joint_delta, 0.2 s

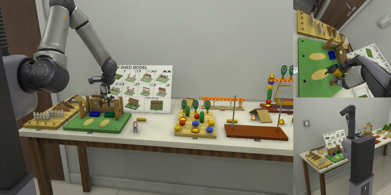R joints 150 -5 -29 133 -82 47 40, 400 -214 927, 0 0 -100, 85 53 0, 17, tips 13 24 105, 21 52 106, 5 54 105, -8 36 49. Torso joints 750. Base. Camera -631 -636 1296, 93 20 -32, 20 -98 -3

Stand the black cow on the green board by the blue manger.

R489494525469430533485485t501508498i499495499m500498499r500500500
